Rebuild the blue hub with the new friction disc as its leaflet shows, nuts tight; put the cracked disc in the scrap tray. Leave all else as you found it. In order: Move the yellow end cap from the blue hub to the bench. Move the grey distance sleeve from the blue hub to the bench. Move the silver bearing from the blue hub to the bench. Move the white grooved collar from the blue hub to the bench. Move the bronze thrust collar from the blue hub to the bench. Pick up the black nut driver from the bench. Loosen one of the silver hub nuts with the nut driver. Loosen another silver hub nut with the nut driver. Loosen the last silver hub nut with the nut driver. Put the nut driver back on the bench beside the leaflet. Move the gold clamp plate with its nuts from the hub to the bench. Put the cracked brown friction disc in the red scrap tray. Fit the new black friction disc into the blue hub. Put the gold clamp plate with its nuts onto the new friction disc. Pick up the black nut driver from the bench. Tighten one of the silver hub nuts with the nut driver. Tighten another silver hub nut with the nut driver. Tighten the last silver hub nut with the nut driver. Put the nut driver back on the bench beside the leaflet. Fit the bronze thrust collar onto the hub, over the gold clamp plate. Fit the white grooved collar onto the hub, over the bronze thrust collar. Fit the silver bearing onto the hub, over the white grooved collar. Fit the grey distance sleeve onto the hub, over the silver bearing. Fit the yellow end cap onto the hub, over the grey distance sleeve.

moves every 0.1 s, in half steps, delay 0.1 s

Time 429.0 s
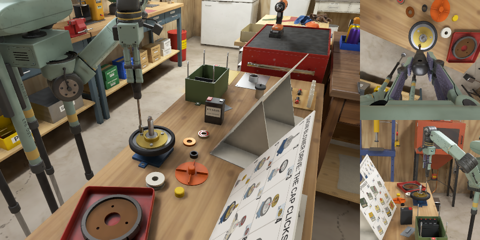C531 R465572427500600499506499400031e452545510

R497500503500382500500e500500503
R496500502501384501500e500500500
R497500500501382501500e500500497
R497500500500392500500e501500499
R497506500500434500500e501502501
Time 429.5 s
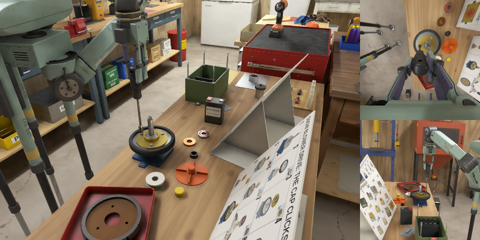C531 R464572428501600500592499461031e452545511

R499514501500476500500
hold
hold
R501506499
hold
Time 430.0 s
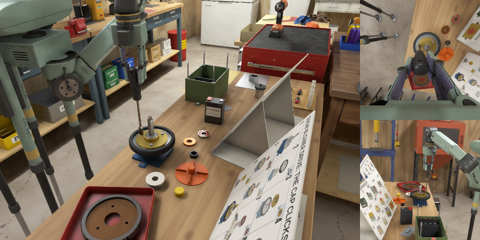C531 R464573428501600500598499480031e452546512

R503506500500510500500
R503506500500550500500
R504506498500594500500e550556483
R504506498500614500500
R504506498500620500500e533540484
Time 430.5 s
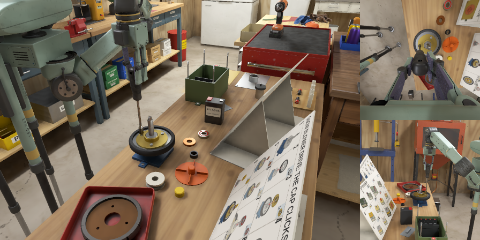C531 R464573428501600500579499439031e457551509

R503506497499622501500e512516495
R503506497499622501500e503506500
R503506497500622500500e503504500
R501506496500618500500e503504500
R500506497499620501500e503504500
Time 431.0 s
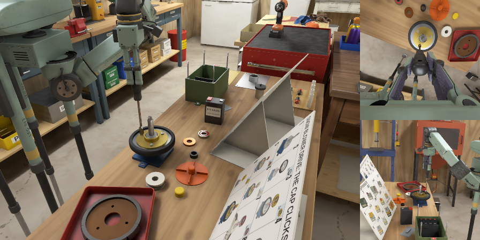C531 R465573427500600499481499402031e461556507

R500506497499622501500e501504499
R498506496499620501500e501504499
R498506496500620500500e501502499
R497506497499620501500e503502500
R497506500499620501500e501502501
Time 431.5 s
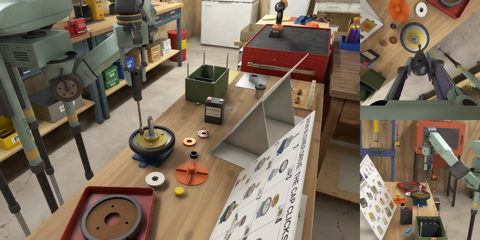C531 R464573427500600500404500473031e461556506

R497506500499622501500e500502503
R497506500500622500500e500502500
R497506500501622501500e500500500
R499506501501620501500e499500501
R497506503501620501500e499500504
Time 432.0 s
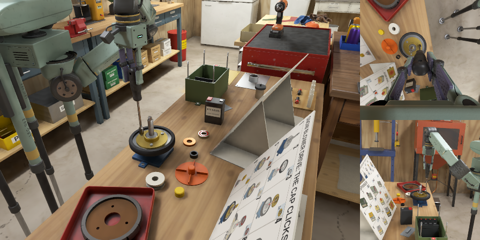C531 R463573427500600500433499574031e461555506

R497506503500622500500e499500504
R500506503501622501500e499500504
R502506504501620501500e499502504
R502506504501622501500e499502504
R502506504501622501500e499502504
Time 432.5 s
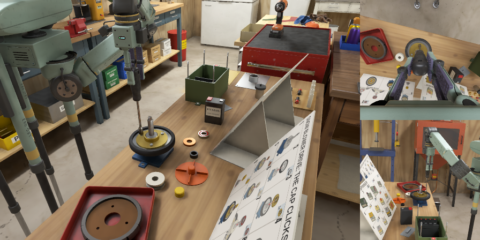C531 R463573427500600500536500593031e461555507

R503506503501622501500e500502503
R503506503500610500500e500502503
R503498503500566500500e497496503
R501492501501508501500
R500490500501450501500e471462511
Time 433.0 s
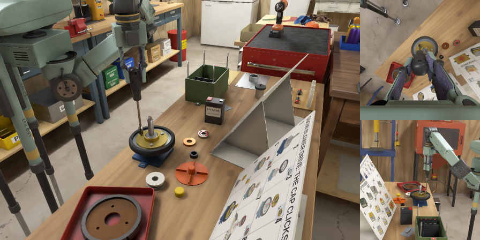C531 R463573428500600501593499536031e460555507

R497494497500406500500e458452516
R497498497500388497500e472468510
R500500497501384499500e487486502
R501500496500382500500e487486502
R500500497500384500500e490490502
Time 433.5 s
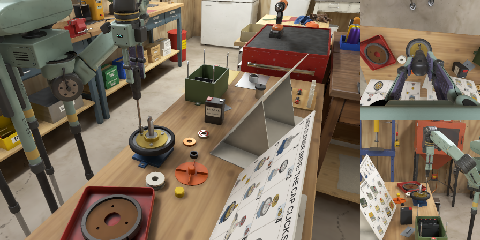C531 R463572427500600502529499596031e454547509

R500498497500384500500e497496500
R503498497500382500500e501500499
R503500497500384500500e503502500
R501500499500382500500e501502501
R501500499500382500500e500500500
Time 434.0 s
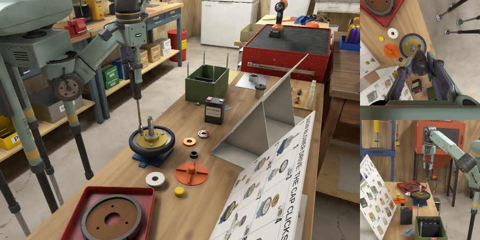C531 R463572427499600500428499569031e453545509

R504500498500384500500e500500500
R503500500500384500500e500500500
R504498501500384500500e499500501
R503498503501382499500e499500501
R503500503503380500500e499500501
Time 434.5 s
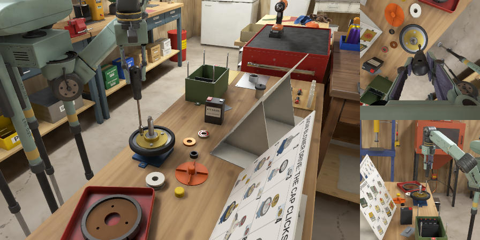C531 R464572427499600499405499468031e452545510

R501500501500384500500e499500501
R501500501500384500500e499500504
R500500503500384500500e499500504
R499500504500380500500e500500503
R499498504500384500500e499500501
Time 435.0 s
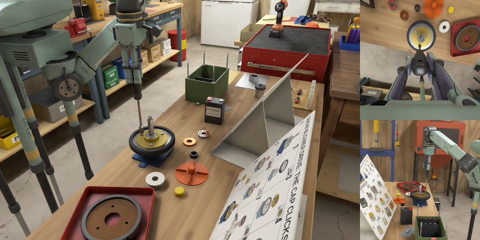C531 R465572427500600499486499401031e452545510

R499498504501384501500e499500501
R497500503501384501500e499500499
R497500500500382500500e500500500
R497500500500384500500e500500500
R497500500500392500500e501500499
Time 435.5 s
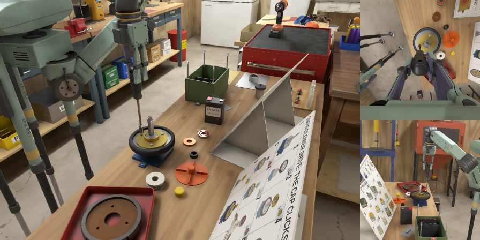C531 R464572428501600500582499443031e452545511

R499508501501432501500e503504500
R499514501501474501500e503506503
hold
R500506500500500500500
hold
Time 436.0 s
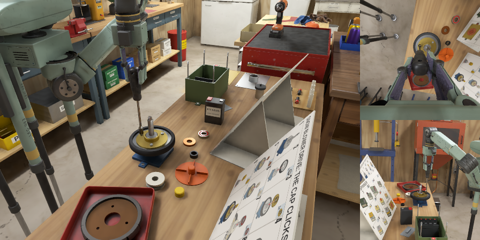C531 R464573428501600500598499481031e452546511

hold
R501506499500550500500
R504506498500600500500e550556483
R506506497500618500500
R504506498499618501500e535542486
R503506497499620501500e514518496
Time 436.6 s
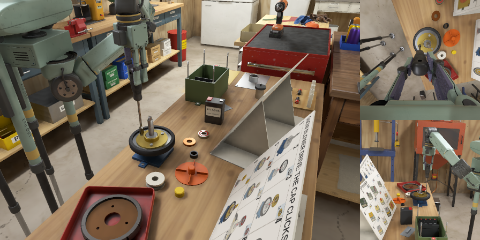C531 R464573428501600500572500431031e460554508

R503506497499624501500e504506501
R501506496500620500500e503504500
R500506497499620501500e503506500
R500506497499620501500e501504499
R500506497499622501500e501504499
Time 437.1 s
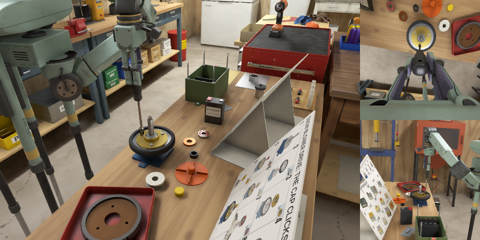C531 R465573427500600499460499408031e461556507

R498506496500622500500e503502497
R497506497500622500500e501502499
R499506499500622503500e501502499
R499506499500622503500e500500500
R497506500501620501500e500500500
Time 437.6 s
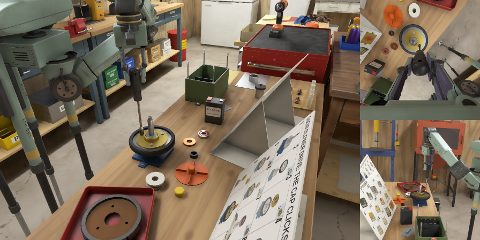C531 R464573426499600499400499495031e461556506

R496506502500622500500e501502501
R497506503501620501500e500500503
R499506501501620501500e499498501
R499506501501620501500e497500503
R500506503501618501500e497500503
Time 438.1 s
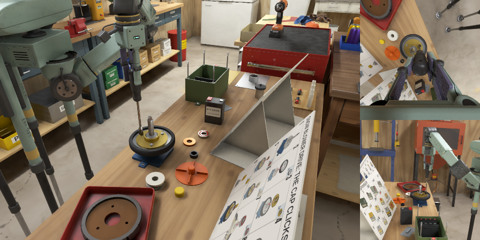C531 R463573427500600500452500588031e461555506

R502506504501618501500e499500504
R502506504500620500500e500502506
R502506504500622500500e499500504
R503506503500618500500e499502504
R503506503500620500500e500502503
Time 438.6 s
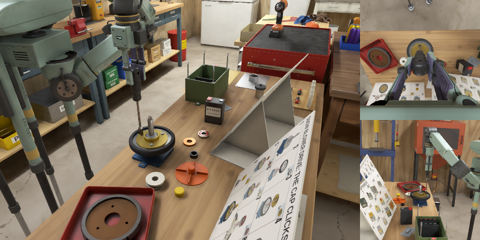C531 R463573428500600501556500583031e461555507

R503506503500612500500e499502504
R501498501500566500500
R501490499500510500500e489484503
R501490499500450500500e468458512
R497494500501406499500e458452516
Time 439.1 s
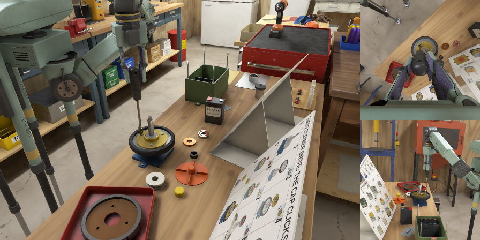C531 R464572428500600501590500543031e460554507

R497498497500386500500e472468510
R500500497500384500500e489486503
R501500499500384500500e501500499
R500500497500384500500e506504497
R501500496500382500500e503502497
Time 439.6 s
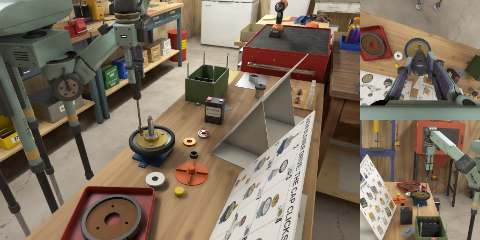C531 R463572427500600501507499600031e454547509

R503500497500384500500e501502499
R501500499500382500500e504504498
R501498499500382500500e504504498
R501500499500382500500e501502499
R503500500500384500500e499498501
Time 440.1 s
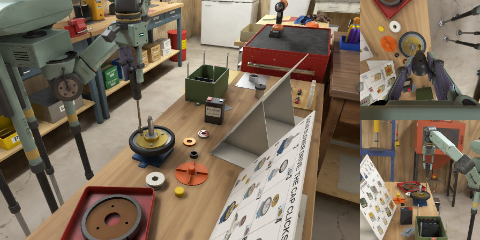C531 R464572427499600500415499552031e455548509

R503498500500384500500e496496502
R504498501500382500500e503502500
R503500503500382500500e503504500
R503500503501382501500e499500501
R501500501503382500500e493494502
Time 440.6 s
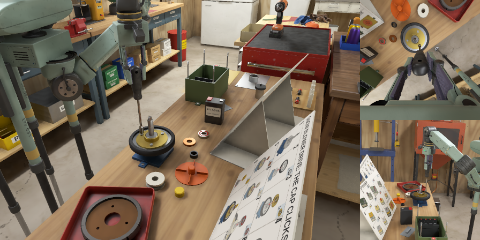C531 R464572427499600499415499448031e455548509

R501498501501382499500e494494503
R500500503500384500500e496498504
R499500504500382500500e499502504
R499500504500382500500e501504501
R499498501500382500500e503502500
